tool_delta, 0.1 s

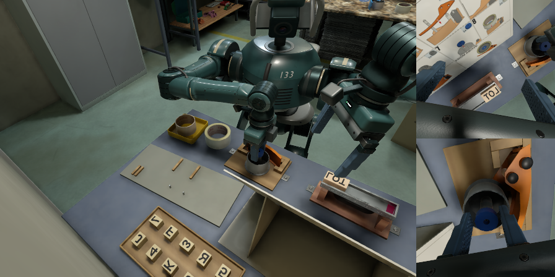R 111 581 520, 0 100 0, 58 0 82, 38. L 216 385 346, -27 96 -1, -6 0 100, 110. Base. Camera 1513, -5 70 71, 100 7 0

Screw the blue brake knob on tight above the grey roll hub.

R500500500500500500480 L500500500 B500500500
